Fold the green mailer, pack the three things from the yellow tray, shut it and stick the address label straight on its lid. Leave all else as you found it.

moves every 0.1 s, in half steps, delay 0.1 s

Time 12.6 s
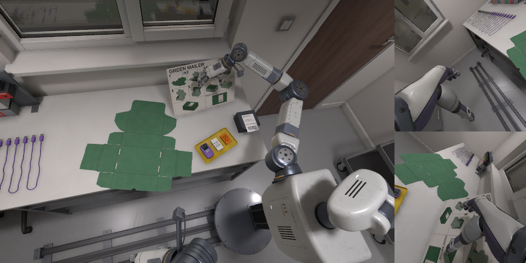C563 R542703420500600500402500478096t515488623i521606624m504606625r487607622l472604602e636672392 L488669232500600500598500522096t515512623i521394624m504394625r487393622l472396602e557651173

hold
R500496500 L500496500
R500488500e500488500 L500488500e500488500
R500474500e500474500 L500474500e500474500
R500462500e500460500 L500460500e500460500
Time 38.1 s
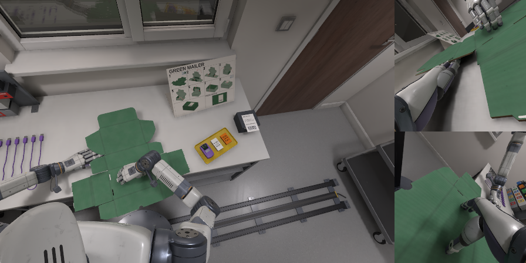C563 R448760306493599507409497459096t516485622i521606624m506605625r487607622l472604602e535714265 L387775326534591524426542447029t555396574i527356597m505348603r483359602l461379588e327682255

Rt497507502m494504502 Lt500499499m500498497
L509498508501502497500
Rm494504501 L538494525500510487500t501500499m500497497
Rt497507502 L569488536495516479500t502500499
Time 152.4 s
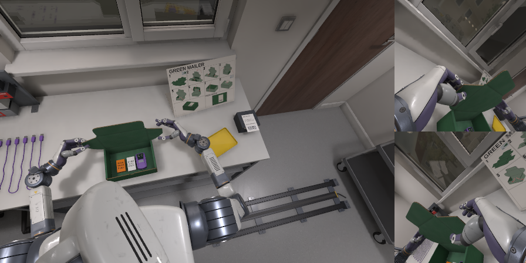C563 R480718356402509481480488597066t515511624i521599626m504583625r487586622l472600605e566713267 L399719333593509535534512407001t515463625i521446626m504448626r488449622l473447610e394718219

Rm500495500r500495500 Lt501490496i500505497m500502498
Rt500503500m500495500r500495500 Lt502484493i499508496m500504497
Rm500495500r500495500 Lt502483493i499509496r501504498
Rt500498500m500495500r500495500 Lm500504498
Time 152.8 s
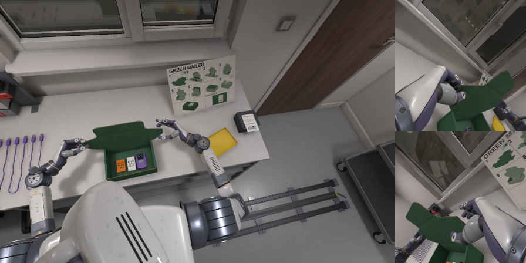C563 R480718356402509481480488597058t515515624i521599626m504576625r488579622l472600605e566713268 L400719333593509535533512407000t515461624i521447625m504448625r487451623l472451610e394718219

Rm500495500r500495500
Rm500495500r500495500
Rm500495500r500494500
Rt500499500m500495500r500495500
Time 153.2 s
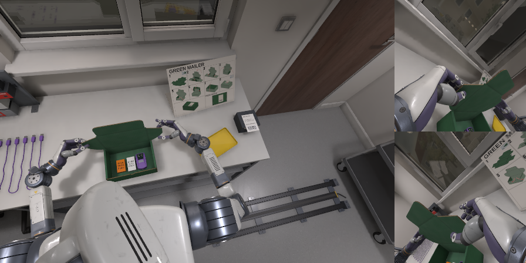C563 R480718356402509481480488597057t515513624i521599626m504570625r488573622l472600605e566713268 L400719333593509535534512407000t515461624i520447625m503449625r488451622l472451610e394718219

Rm500495500r500495500
Rm500495500r500494500
Rm500495500r500494500
Rm500495500r500494500
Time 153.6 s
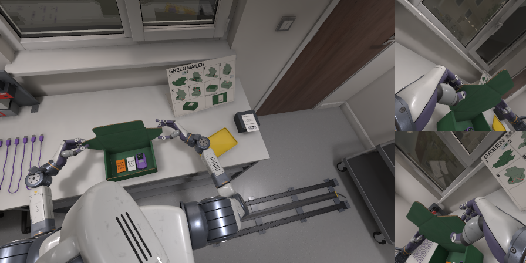C563 R480718356402509481480488597055t515512624i521599626m504564625r488567622l472600605e566713268 L400719333593509535534512407000t515461624i520447625m503449625r488451622l472451610e394718219

Ri500504499m500495500r500494500
Rm500495500r500494500
Rm500495500r500494500
Rm500495500r500494500
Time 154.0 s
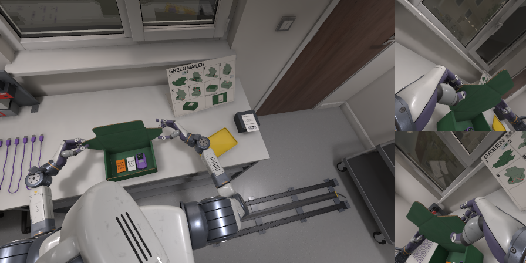C563 R480718356402509481480488597053t515512624i521603625m504557625r488558622l472600605e566713268 L400719333593509535534512407000t515461624i520447625m503449625r488451622l472451610e394718219

Rm500495500r500494500
Rt500503500i500499500m500500499r499512500l500499500
Rt500509499i500496501m500500498r500521499
Rt501515498i500493502m500498498l500498501
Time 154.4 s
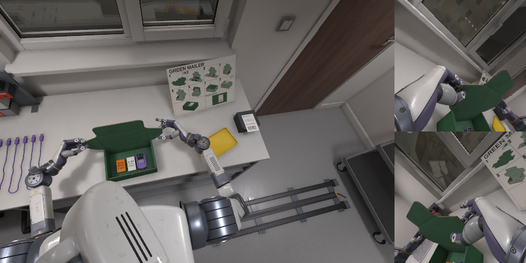C563 R480718356402509481480488597049t515514624i521602625m504554625r487560622l472598606e566713268 L400719333593509535534512407000t515461624i520447625m503449625r488451622l472451610e394718219

R499500498500510500500t501518497i499491502m500495498r500508500l500498501 L499500498500490500500t500484494e505500484
R499500496500520500500i499492501m500495499r500500501l500498501 L501500497500482500500e511500469
R500500494500524500500t500508498i500494500m500495499r500497500 L503500495500476500500
R501500491500524500500t500505500i500496500m500495500r500496500 L504500492500474500500e522498459
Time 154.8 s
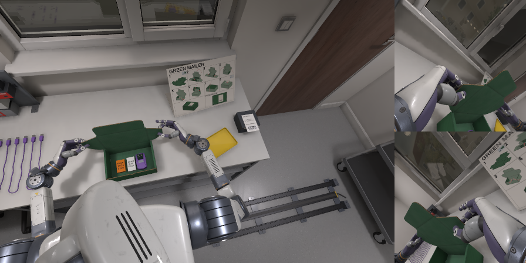C563 R480718356401509490489488599024t516532621i520592627m504550623r488572622l472595607e566714263 L399719333590509542541512410000t515461624i521447625m503449625r488451622l472451610e396718215

R501500477500528500500t500504500i500497500m500495500r500496500l500499500 L512500479500470500500
R501500460502532499500t500504499i500496499m501495499r500496500 L522500465500468500500
R495500447502532499500t500504499i500496499m501493498r500496500l500496502 L530500456501468502500e567492429
R488500445500530500500t500504499i500497499r500497500l500494502 L537500458501470502500e557486432
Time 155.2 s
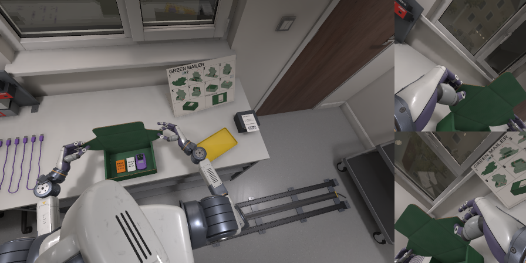C563 R481718353401509507506487599018t516535621i521587627m504548625r488568622l472593608e565715253 L401719330581509558556512418000t515461624i521447625m503448625r487450623l472451610e403717206

R479500450500524500500t500505500i500498500r500497500 L542500467502476499500t501485494r501506497e546484442
R475500456501518502500t500506499i500497500m500492496r500497500l500498501 L543500477502482499500e536486456
R480500471r500497500 L533500487
Ri500497500m501491495r500497500
